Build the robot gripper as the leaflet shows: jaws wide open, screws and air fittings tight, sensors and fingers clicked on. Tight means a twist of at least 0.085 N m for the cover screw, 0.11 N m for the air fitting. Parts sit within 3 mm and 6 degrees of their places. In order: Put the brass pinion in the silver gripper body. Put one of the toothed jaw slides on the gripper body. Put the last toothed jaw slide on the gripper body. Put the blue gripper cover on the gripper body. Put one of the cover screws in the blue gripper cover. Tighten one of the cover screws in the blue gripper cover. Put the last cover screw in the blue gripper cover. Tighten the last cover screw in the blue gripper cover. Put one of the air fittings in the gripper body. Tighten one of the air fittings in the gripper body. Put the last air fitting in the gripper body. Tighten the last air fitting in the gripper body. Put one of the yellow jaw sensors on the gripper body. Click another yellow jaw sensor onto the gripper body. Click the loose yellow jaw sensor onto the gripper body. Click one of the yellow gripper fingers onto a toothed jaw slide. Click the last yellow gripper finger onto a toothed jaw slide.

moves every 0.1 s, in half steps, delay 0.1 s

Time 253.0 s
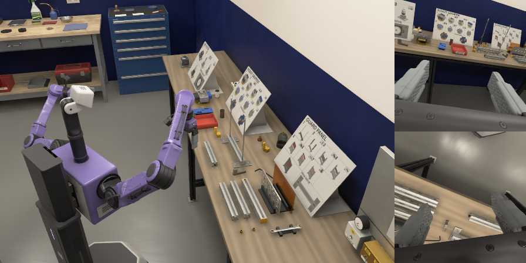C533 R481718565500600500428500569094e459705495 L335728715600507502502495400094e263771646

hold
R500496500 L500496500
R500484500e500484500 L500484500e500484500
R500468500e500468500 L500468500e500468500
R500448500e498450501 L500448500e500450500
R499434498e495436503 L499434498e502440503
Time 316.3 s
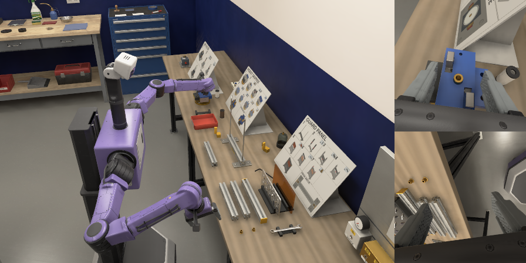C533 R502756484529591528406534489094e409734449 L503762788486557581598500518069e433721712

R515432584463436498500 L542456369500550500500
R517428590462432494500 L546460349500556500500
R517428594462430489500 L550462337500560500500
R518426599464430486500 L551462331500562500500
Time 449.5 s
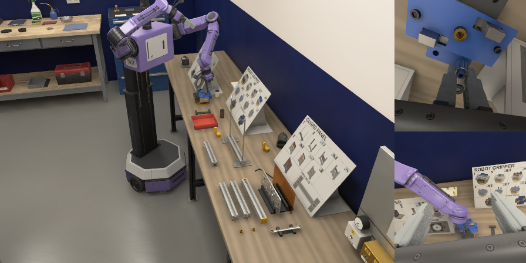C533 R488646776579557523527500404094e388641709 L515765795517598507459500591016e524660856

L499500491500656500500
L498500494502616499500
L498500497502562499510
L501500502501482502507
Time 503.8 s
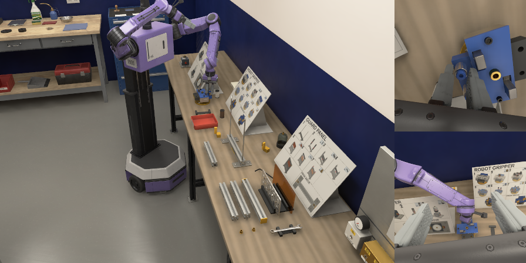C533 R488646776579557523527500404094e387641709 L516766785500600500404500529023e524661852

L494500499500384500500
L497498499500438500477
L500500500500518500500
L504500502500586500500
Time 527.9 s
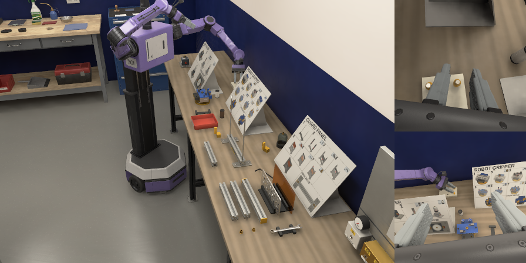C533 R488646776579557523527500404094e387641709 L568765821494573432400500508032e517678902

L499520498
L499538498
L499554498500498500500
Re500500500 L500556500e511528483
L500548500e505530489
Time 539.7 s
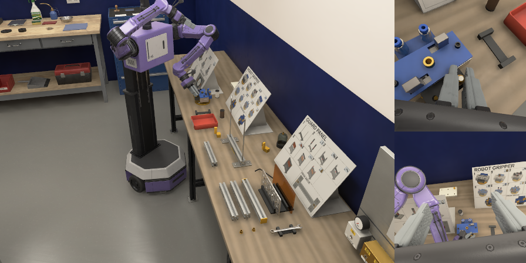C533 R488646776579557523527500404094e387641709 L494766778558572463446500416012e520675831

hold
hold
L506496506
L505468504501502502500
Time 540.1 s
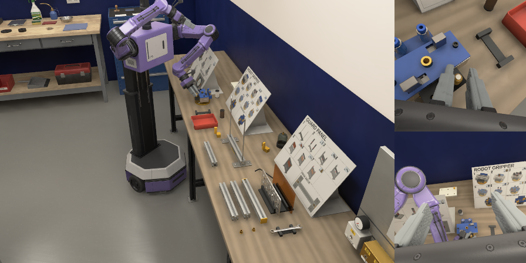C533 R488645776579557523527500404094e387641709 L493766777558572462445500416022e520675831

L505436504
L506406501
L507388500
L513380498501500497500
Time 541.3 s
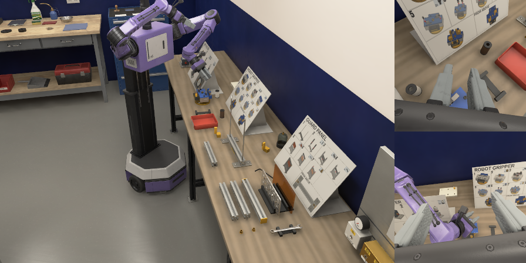C533 R488646776579557523527500404094e387641709 L517734775562566458438508422026e523657859

L611388530513528487500
L601380548512530489500
L605392564511532491500
L620424579509534492500
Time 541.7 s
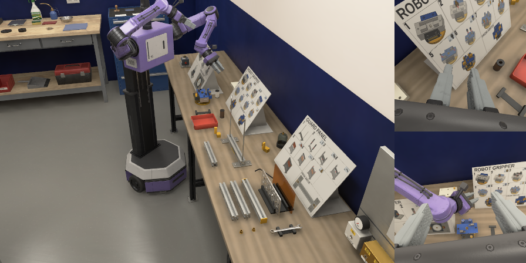C533 R488646776579557523527500404094e387641709 L534723777561564454429518431026e521655880

L631458588506534494503
L636494592503532493500
L634522593499530496500
L627554591498524497500
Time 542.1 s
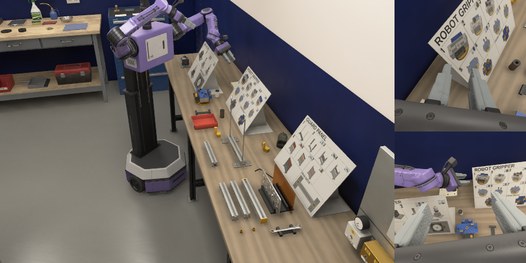C533 R488646776579557523527500404094e387641709 L555711791554564445418524448029e514665903

L620582583496520501500
L606610576495512503500
L592626573495506511503
L569632586497500524500
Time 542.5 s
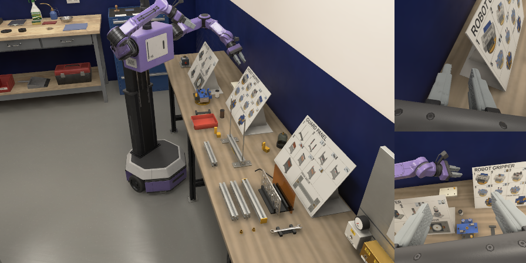C533 R488645776579557523527500404094e387641709 L574722804547563438412523458029e510677912

L544626595500498536500
L520620588501496538500
L499614568502498532500
L493610540503498522500
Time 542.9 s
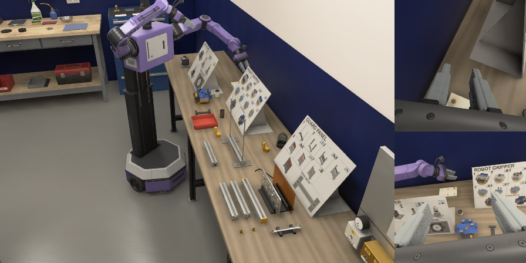C533 R488646776579557523527500404094e387641709 L583739816538568437410511457032e510679912

L494602523
L497592509503498508500
L499578506
L499552503
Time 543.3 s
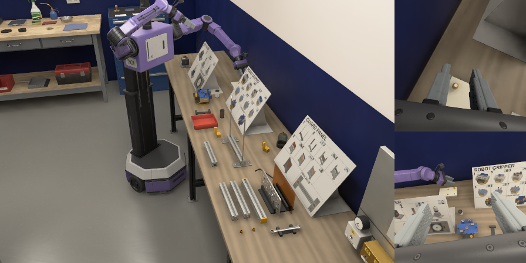C533 R488646776579557523527500404094e387641709 L582758823530573438410501457032e512679909

L499530503500500500500
hold
hold
hold
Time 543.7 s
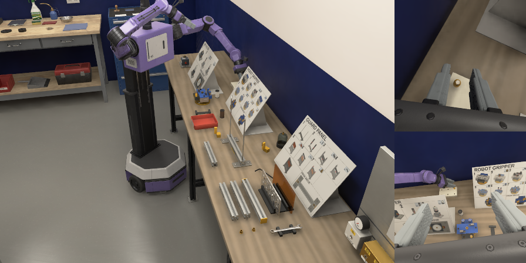C533 R488646776579557523527500404094e387641709 L582765823530573439410500456032e514680906

hold
L499518498500498500500
L499538498500494500500
L500552500
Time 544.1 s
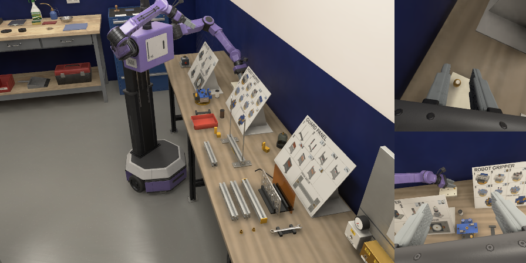C533 R488646776579557523527500404094e387641709 L582765823530573439410500456032e515680906

L500556500
L500548500
L500536500500498500500
L500520500
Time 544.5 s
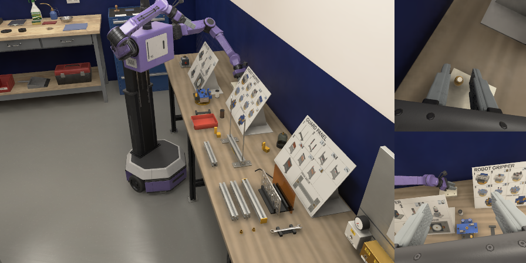C533 R488646776579557523527500404094e387641709 L582774823531573439411500454032e517682903

hold
hold
hold
L500502500500500500468
hold
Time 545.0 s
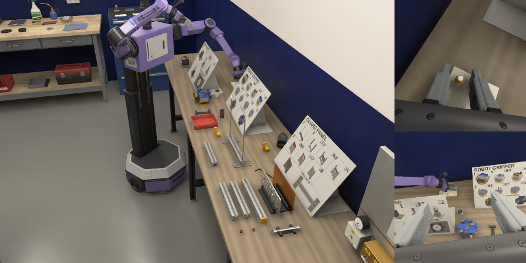C533 R488646776579557523527500404094e387641709 L582776823532573440411500454032e517683902

L500500500
hold
hold
hold
L500474500
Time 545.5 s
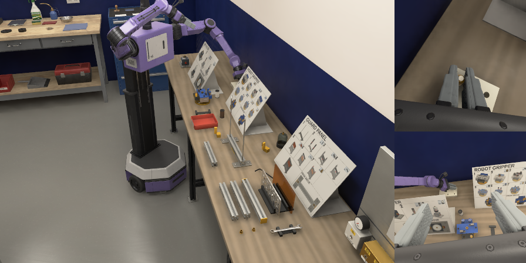C533 R488646776579557523527500404094e387641709 L582776823532573440411500454012e517683902

L500450500
L500424500
L497414499
L499404498
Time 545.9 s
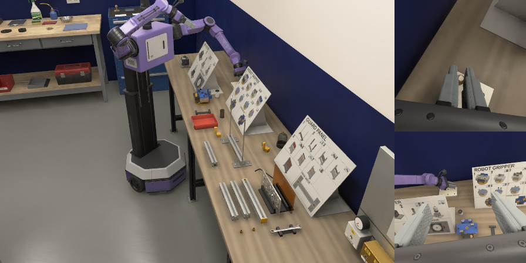C533 R488646776579557523527500404094e388641709 L582768823532573440411500454012e516681904

L498398497
L498392497
L497386495500498500500
L497384492
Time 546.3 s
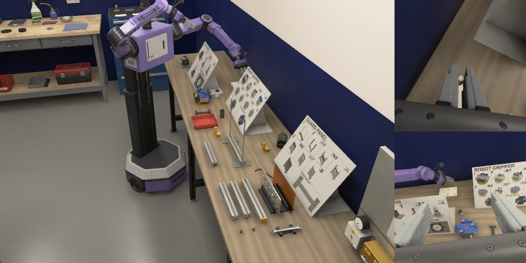C533 R488646776579557523527500404094e387641709 L582753823532573440411500454012e511678910

L495382489
L493382486500496500500
L492382481
L491382475500494500500
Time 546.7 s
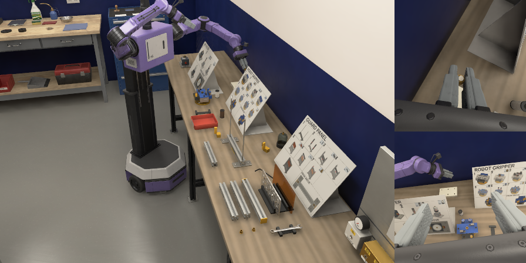C533 R488646776579557523527500404094e387641709 L581735821533573440412500452012e507681915

L485386467500492500500
L478398449500486500500
L468418430500482500500e521430470
L456450409502476499500e527408453
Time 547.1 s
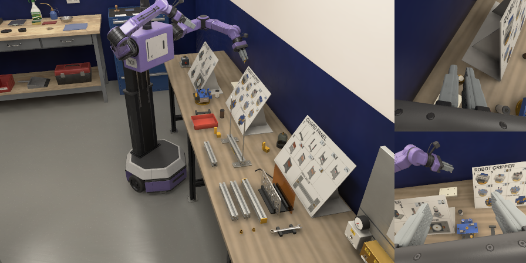C533 R488646776579557523527500404094e388641709 L579718815536573442415500448012e508679914

L445484395502470499500e532398433
L431518390500468500500
L421542392498466501500
L406558399497464499500
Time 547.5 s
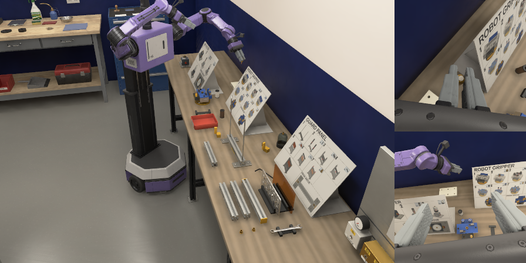C533 R488646776579557523527500404094e388641709 L571715800544574449424501435012e512664906

L394566409497462499500
L380570421497462499500
L372570434497460499500
L365572445497460499500
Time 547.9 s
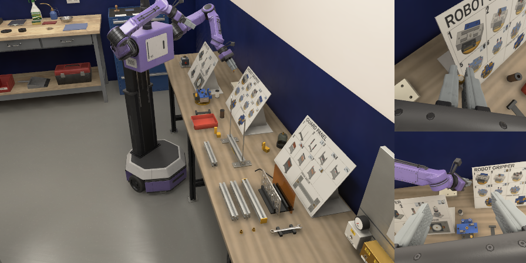C533 R488646776579557522527500404094e388641709 L558724787553573457436501423012e518654889

L360572459498460501500
L357572473498460501500
L354570487498460501500
L354570504500460500500
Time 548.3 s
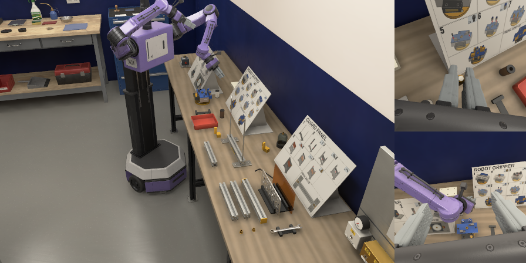C533 R488646776579557522527500404094e388641709 L537735780561573469454500411012e521650866

L354570518500462500500
L356570533500462500500
L361568544500464500500
L375566550500466500500
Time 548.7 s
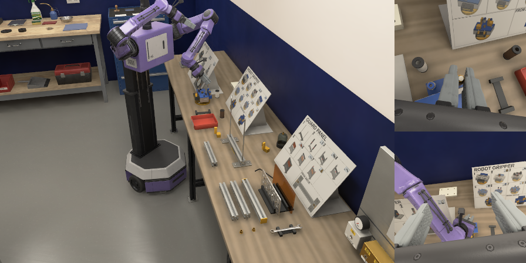C533 R488646776579557523527500404094e388641709 L512747782566573484476500403012e518652842

L390564547500472500500
L416560537500478500500
L442556524500486500500
L467540515501492502500
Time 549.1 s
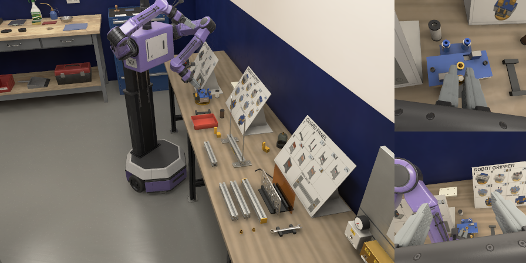C533 R488646776579557523527500404094e388641709 L495757788568573494491500400012e513660825

hold
hold
hold
hold
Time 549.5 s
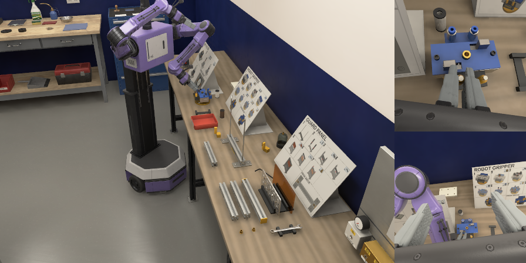C533 R488646776579557523527500404094e388641709 L492761790568573496493500400012e511665821

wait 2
L500502500
hold
L500504500
L500506500
L500508500
